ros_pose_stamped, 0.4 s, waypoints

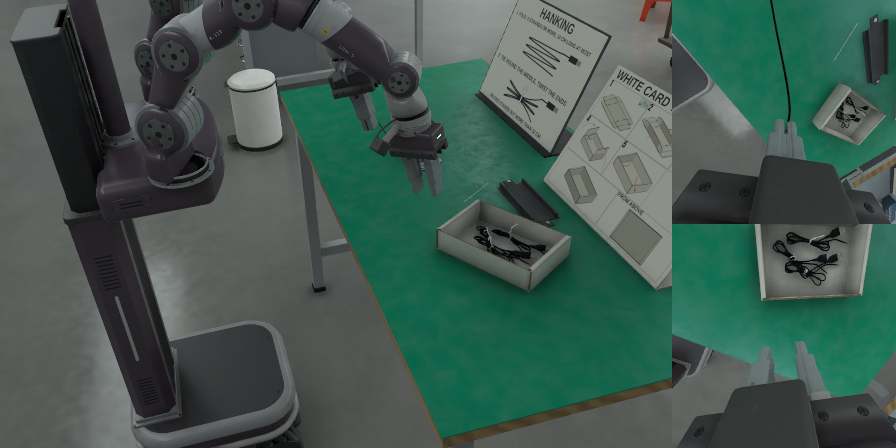R 502 -394 189, 18 -8 -98, 63 -76 18, 29. L 464 -149 215, 23 -19 -96, 75 -59 30, 2. Base. Camera 120 -1386 838, 17 81 -56, 97 -25 -7
right_pose: {position: {x: 0.5017, y: -0.3937, z: 0.1890}, orientation: {x: 0.935, y: 0.341, z: 0.071, w: 0.069}}
right_gripper: {position: 0.0289}
left_pose: {position: {x: 0.4645, y: -0.1491, z: 0.2148}, orientation: {x: 0.889, y: 0.433, z: 0.062, w: 0.136}}
left_gripper: {position: 0.0019}
base: {forward: 0.0000, left: 0.0000, turn_left: 0.000}

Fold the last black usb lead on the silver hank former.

right_pose: {position: {x: 0.5019, y: -0.3940, z: 0.1888}, orientation: {x: 0.935, y: 0.341, z: 0.071, w: 0.069}}
left_pose: {position: {x: 0.5923, y: -0.1464, z: 0.2702}, orientation: {x: 0.759, y: 0.587, z: 0.096, w: 0.264}}
left_gripper: {position: 0.0003}
base: {forward: 0.0002, left: 0.0000, turn_left: 0.000}
